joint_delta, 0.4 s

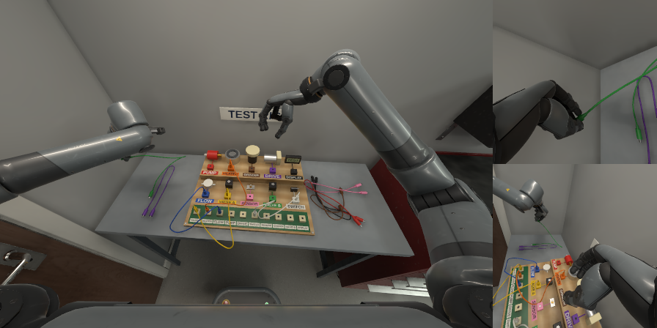R joints 47 49 -22 113 86 -83 19, 542 -77 333, -25 24 -94, 70 72 0, 36, tips 17 20 124, 26 73 125, 6 73 124, -13 40 67. L joints 48 82 -58 112 43 -96 74, 547 438 217, -28 35 -89, -77 -63 0, 7, tips 16 -34 124, 24 -57 125, 6 -56 125, -13 -42 57. Torso joints 751. Base. Head 0 49. Camera 129 0 643, 66 0 -75, 0 -100 0

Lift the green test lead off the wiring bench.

R500500500500500500500499t500500500i500500500m500500500r500500499 L572518518510515485290493t502484495i499508497m500508496r500501500 B500500500
